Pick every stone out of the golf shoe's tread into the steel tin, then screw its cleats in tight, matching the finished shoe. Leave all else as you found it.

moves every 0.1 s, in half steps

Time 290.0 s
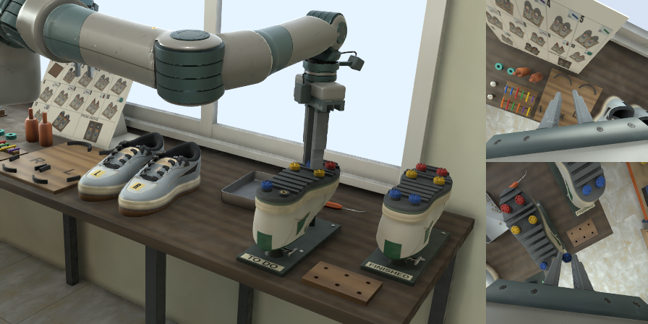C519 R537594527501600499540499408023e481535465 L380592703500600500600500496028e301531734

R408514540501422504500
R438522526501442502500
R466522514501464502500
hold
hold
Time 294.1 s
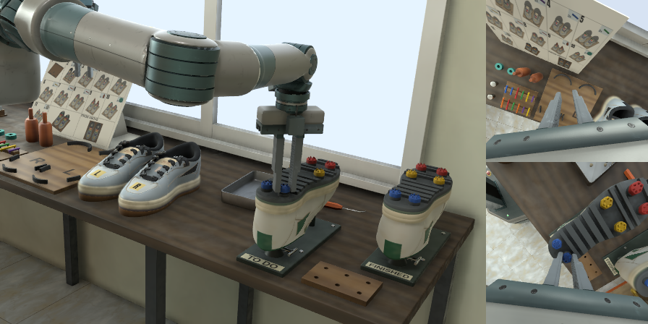C519 R527610531500600500599500512022e478535462 L380592703500600500600500496028e301531734

R498502501500586500500
hold
R498502501500514500500
hold
hold
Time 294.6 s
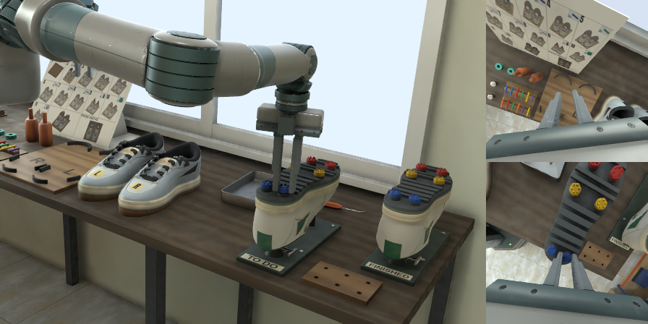C519 R527610531500600500596500473022e478535462 L380592703500600500600500496028e301531734

R498500501500454500510
R498500501500408500508
R498498500500376500500
R497496497500370500500
R497496497500370500500
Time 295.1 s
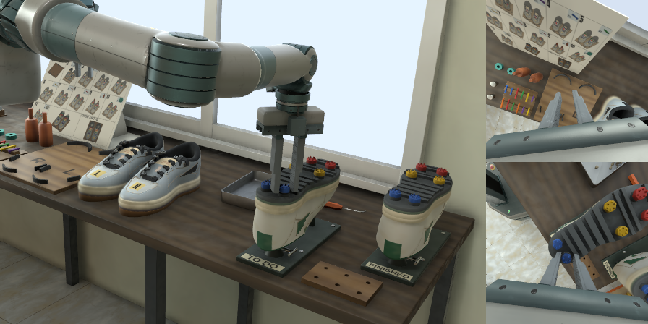C519 R527610531500600500592500538030e478536462 L380592703500600500600500496028e301531734

R496496499502370500500
R498498500502368499500
R500498500500368498500
R498498500500370498500
R498496501500370500500
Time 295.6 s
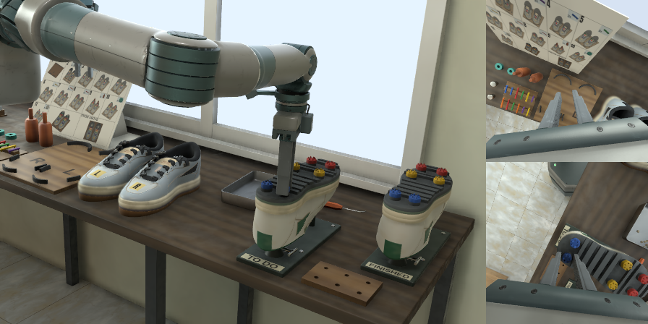C519 R527610531500600500514500599030e478535462 L380592703500600500600500496028e301530734

R498498500500370500500
R498498500500368500500
R498498500500370500500
R498498500500370500500
R498498500500370500500
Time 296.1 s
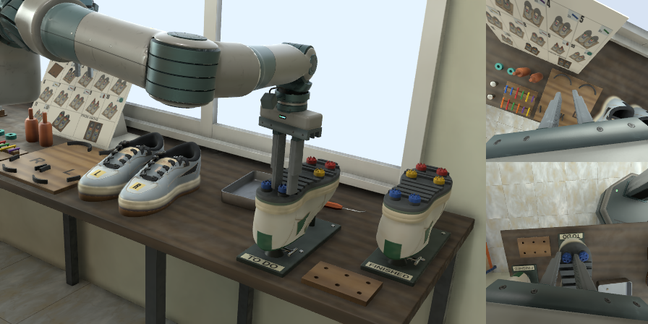C519 R527610531500600500423500563030e478536462 L380592703500600500600500496028e301530734

R498498500500368500500
R496498499500368500500
R496498499500370500500
R498498500500370500500
R498498500500370500500
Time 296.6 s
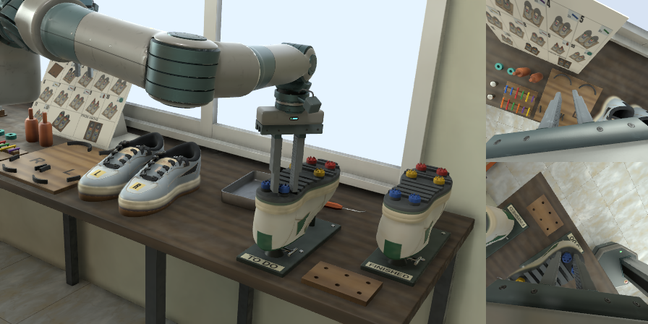C519 R527610531500600500406500466030e478536462 L380592703500600500600500496028e301530734

R498498500500370500500
R498498500500370500500
R498498500500368500500
R498498500500368500500
R498498500500368500500
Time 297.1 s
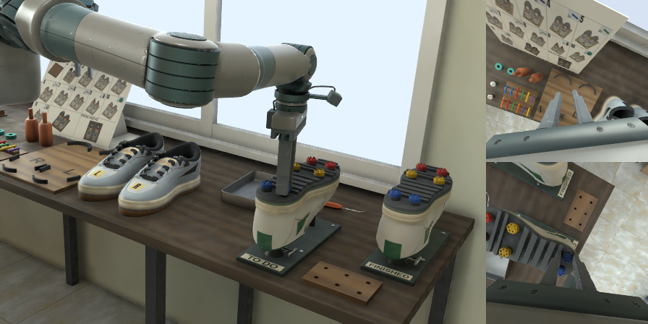C519 R527610531500600500482500402030e478536462 L380592703500600500600500496028e301530734

R498498500500370500500
R498498500500370500500
R498498500500378500500
R496498499500414500500
hold
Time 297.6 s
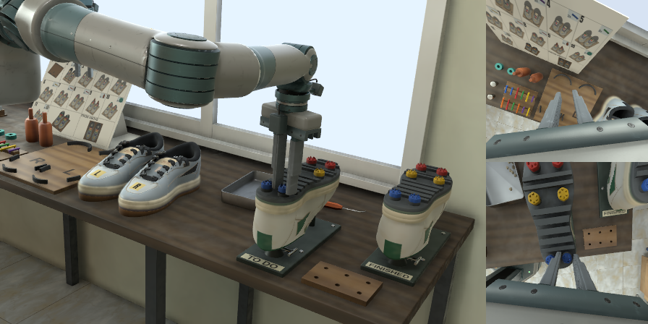C519 R527610531500600500569500427030e478536462 L380592703500600500600500496028e301530734

hold
hold
hold
hold
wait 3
R498500500500546500470
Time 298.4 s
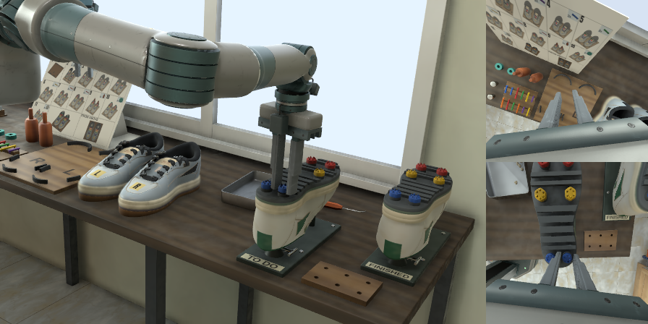C519 R527610531500600500572500431030e478536462 L380592703500600500600500496028e301530734

R498500500500592500500e505498503
R498500500500622500500
R498500500500628500500
R498500500500630500500
R498500500500632500500
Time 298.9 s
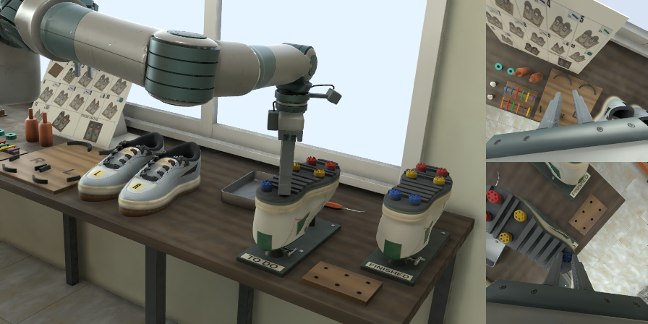C519 R527610531500600500485500401023e478535462 L380592703500600500600500496028e301530734

R498500500500632500500
R498500500500630500500
R498500500500630500500
R498500500500630500500
R498500500500632500500
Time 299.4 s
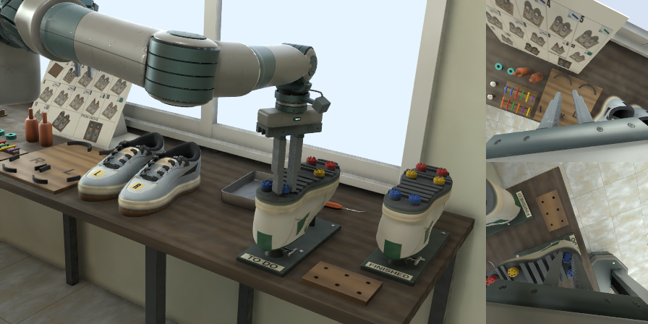C519 R527610531500600500407500463023e478535462 L380592703500600500600500496028e301531734

R498500500500632500500
R498500500500632500500
R498500500500630500500
R498500500500630500500
R498500500500630500500
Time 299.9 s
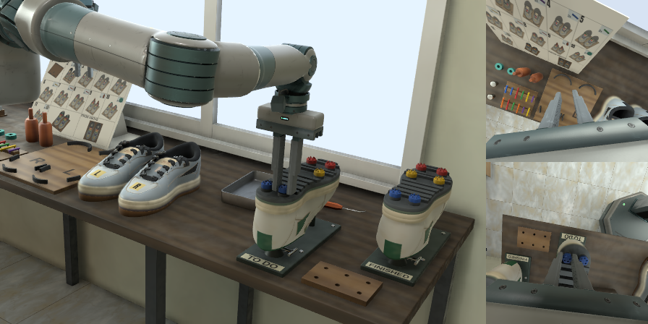C519 R527610531500600500420500561023e478535462 L380592703500600500600500496028e301531734

R498500500500632500500
R498500500500632500500
R498500500500630500500
R498500500500630500500
R498500500500630500500
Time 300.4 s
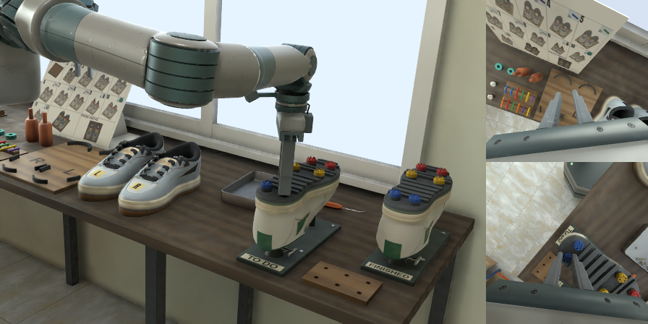C519 R527610531500600500511500599023e478536462 L380592703500600500600500496028e301531734

R498500500500632500500
R498500500500632500500
R498500500500632500500
R498500500500630500500
R498500500500630500500
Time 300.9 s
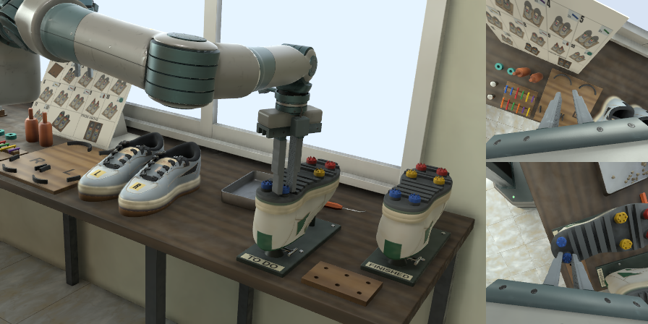C519 R527610531500600500587500550023e478536462 L380592703500600500600500496028e301530734

R498500500500630500500e504496501
R498500500500624500500
R498500500500586500500
hold
hold
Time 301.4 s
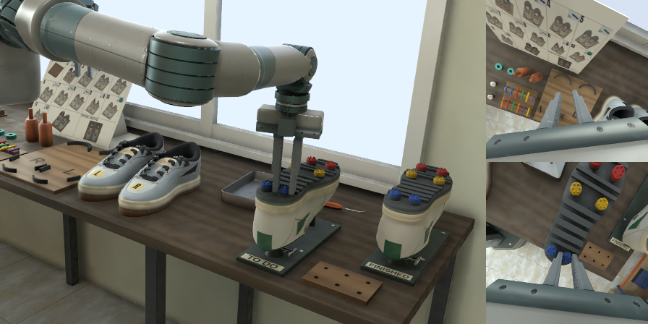C519 R527611531500600500597500474023e478535462 L380592703500600500600500496028e301531734

hold
R498500500500500500500
hold
R498500500500492500510
R498500500500454500507
R498500500500410500500
R496498499500380500500
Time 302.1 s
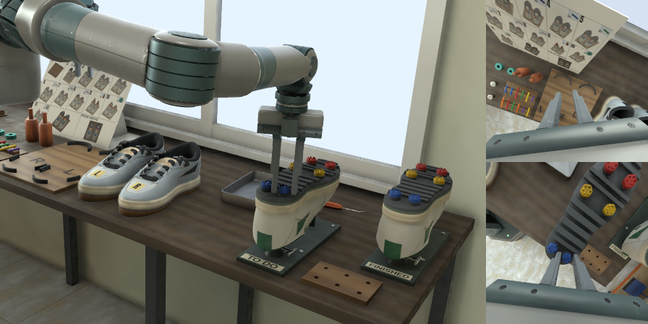C519 R527611531500600500600500498030e478535462 L380592703500600500600500496028e301531734

R496498501500370500500
R498498501500368498500
R498498501500368498500
R498498500500368500500
R498498500500370500500
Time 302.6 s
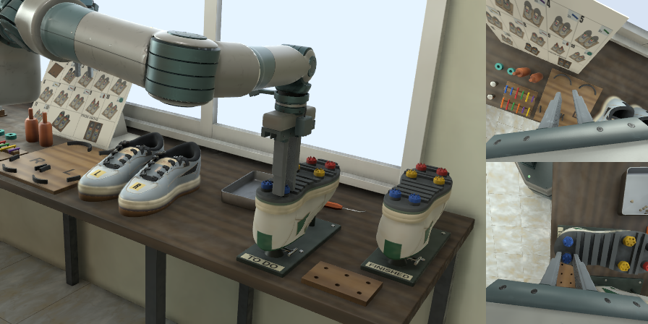C519 R527611531500600500561500579030e478535462 L380592703500600500600500496028e301531734

R498498500500370500500
R498498500500370500500
R498498500500370500500
R498498500500370500500
R498498500500368500500
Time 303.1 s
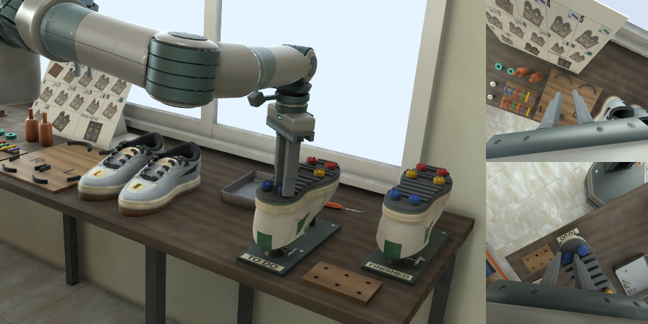C519 R527611531500600500455500589030e478536462 L380592703500600500600500496028e301531734

R498498500500368500500
R498498500500368500500
R498498500502370500500
R498498500502370500500
R499498498500370500500
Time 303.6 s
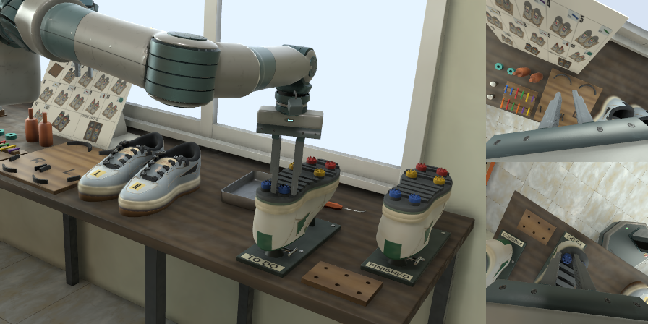C519 R527611530500600500400500507030e478535462 L380592703500600500600500496028e301531734

R497498505502368500500
R495498513502368500500
R492498517502366500500
R489498522503364503500
R479498526505362503500
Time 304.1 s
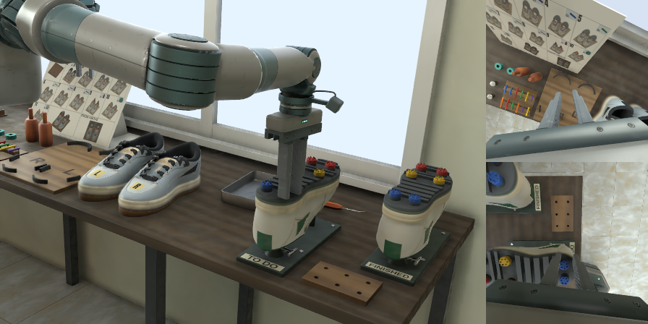C519 R530611527502600497440499420029e478535461 L381592702500600500600500496028e301531734

R473498528505360505500
R473500518501360504500
R491498502501364502500
R500500498501368502500
R504500499501376502500
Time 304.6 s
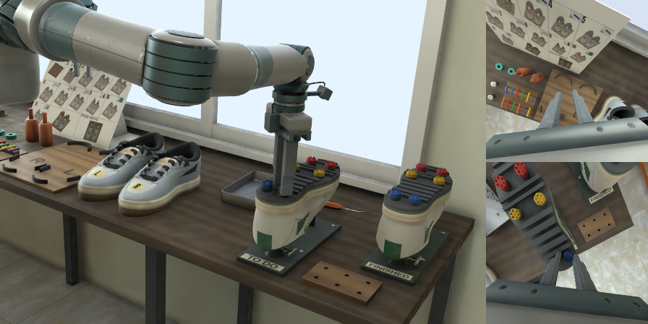C519 R526611532501600500542500409030e478535462 L379592703500600499600500496028e300531734

R500500500500414502500
R496498499500458500500
hold
hold
hold
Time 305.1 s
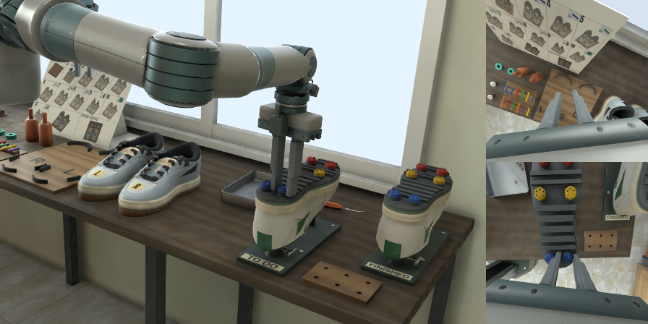C519 R527611531500600500573500431030e478536462 L380592703500600500600500496028e301531734

R500500500500546500470
R500500500500592500500
R498500501500622500500
R498500500500626500500
R498500500500600500500e505498503
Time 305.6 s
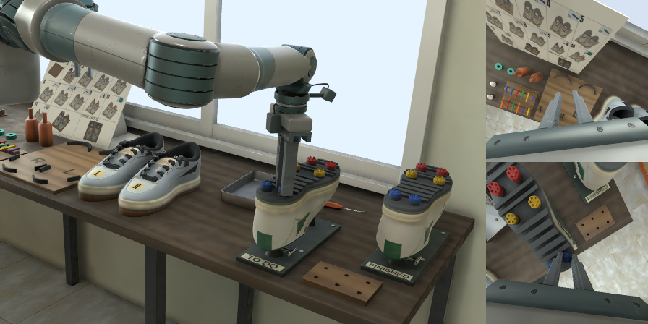C519 R527611531500600500516500401023e478536462 L380592703500600500600500496028e301531734

R498500500500572500500
R498500500500552500500
R498498500500492500500
hold
hold
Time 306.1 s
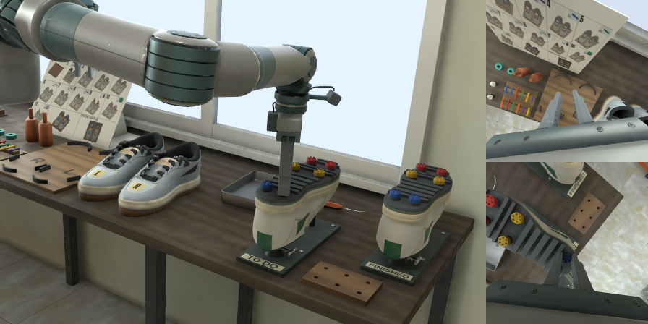C519 R527611531500600500493500400023e478535462 L380592703500600500600500496028e301531734

hold
hold
R498498500500468500510
R500498500500436500507
R500498500500414500500
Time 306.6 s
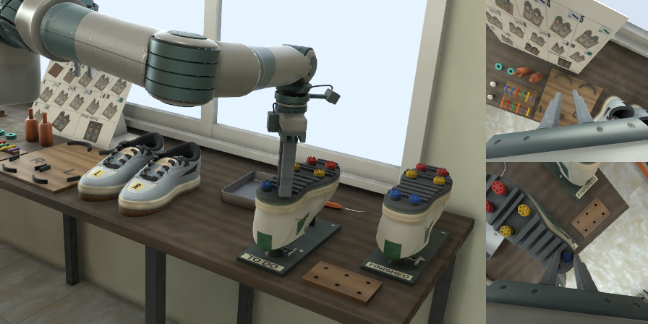C519 R527611531500600500506500400033e478535462 L380592703500600500600500496028e301531734

R498498500500410500500
R496498499500410500500
R496498499500414500500
R498498500500442500500
R498498500500472500500
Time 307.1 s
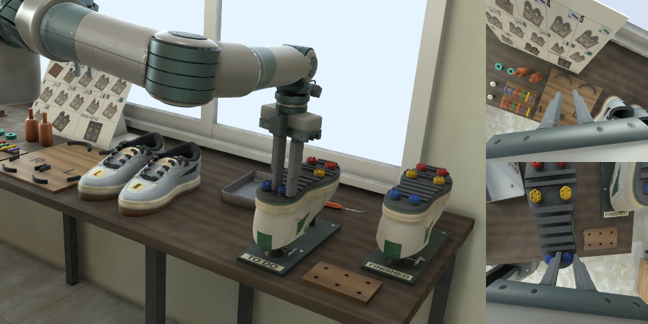C519 R527611531500600500570500429030e478535462 L380592703500600500600500496028e301531734

hold
hold
hold
R498498500500532498470
R498498500500564498500
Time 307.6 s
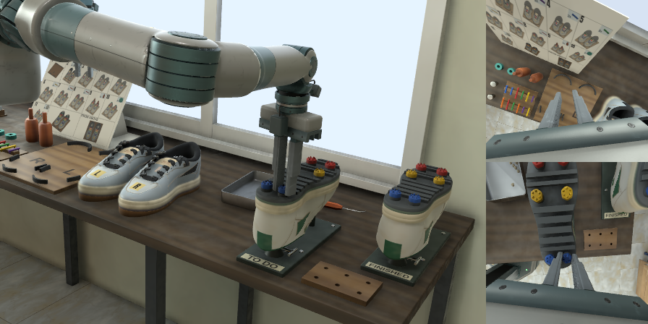C519 R527611531500600500565500424023e478535462 L380592703500600500600500496028e301531734

R498498500500586500500
R498498500500590500500
R498498500500592500500
R498500500500586500500
R498500500500558500500
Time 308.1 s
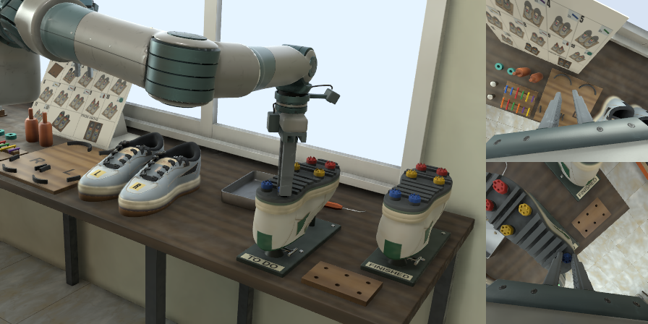C519 R527611531500600500503500400023e478535462 L380592703500600500600500496028e301531734

R498500500500528500500
hold
hold
hold
R498498500
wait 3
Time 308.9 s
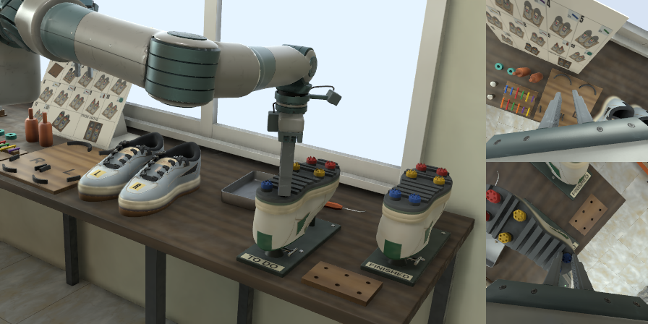C519 R527611531500600500495500400023e478535462 L380592703500600500600500496028e301531734

R498498500500468500510
R498498500500438500507
R498498501500416500500
R498498501500412500500
R498498500500410500500
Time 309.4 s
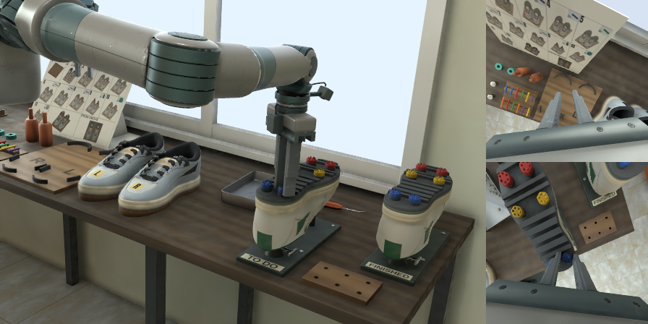C519 R527611531500600500546500411030e478536462 L380592703500600500600500496028e301531734

R498498500500416500500
R496498499500442500500
R496498499500472500500
hold
hold
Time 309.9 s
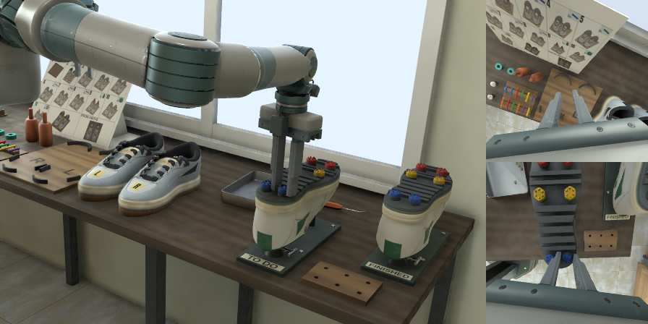C519 R527611531500600500572500431030e478536462 L380592703500600500600500496028e301531734

hold
R498498500500532500470
R498498500500562500500
R498498500500584500500
R498498500500590500500
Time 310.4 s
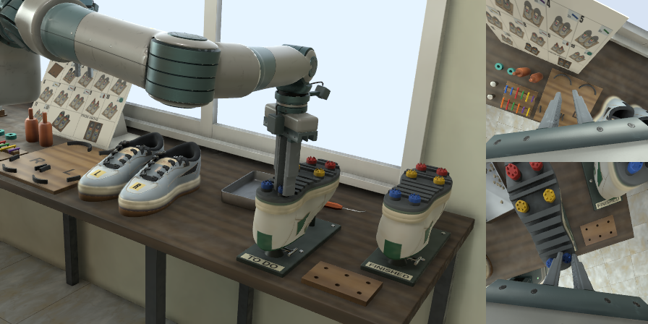C519 R527611531500600500542500409023e478536462 L380592703500600500600500496028e301531734

R498498500500592500500
R498500500500586500500
R498500500500560500500
hold
hold
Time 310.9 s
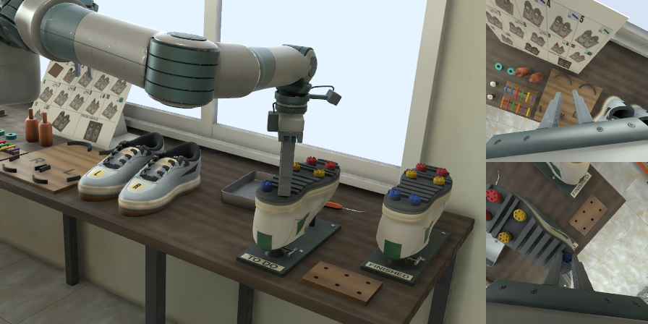C519 R527611531500600500496500400023e478536462 L380592703500600500600500496028e301530734

hold
hold
R498498500
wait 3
R498498500500468500510
R498498500500436500507
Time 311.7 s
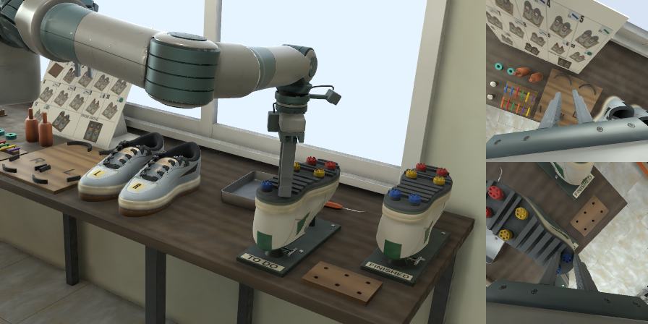C519 R527611531500600500506500400033e478536462 L380592703500600500600500496028e301531734

R498498500500416500500
R498498501500410500500
R498498501500410500500
R496498499500414500500
R496498499500442500500
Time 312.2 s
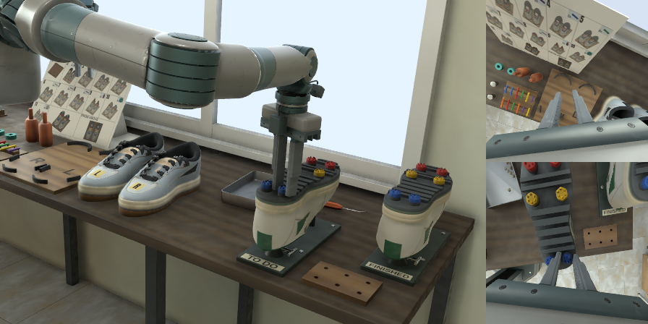C519 R527611531500600500567500426030e478536462 L380592703500600500600500496028e301531734

hold
R498498500500492498500
hold
hold
R498498500500532500470
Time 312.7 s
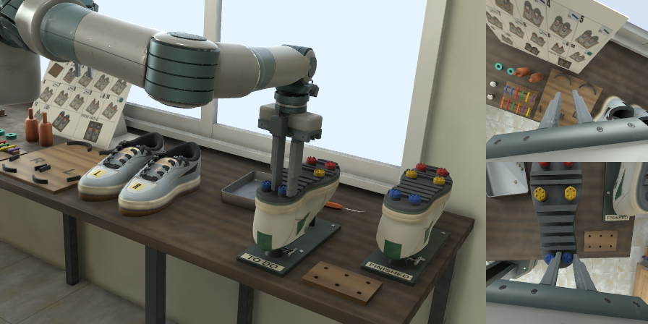C519 R527611531500600500572500430030e478536462 L380592703500600500600500496028e301531734

R498498500500564500500
R498498500500586500500
R498498500500492500500
hold
hold
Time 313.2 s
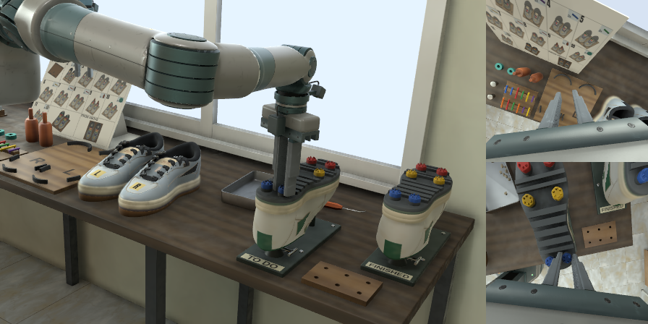C519 R527611531500600500561500421024e478536462 L380592703500600500600500496028e301531734

hold
hold
R498498500500482498510
R498498500500470500506
R498498500500474500500
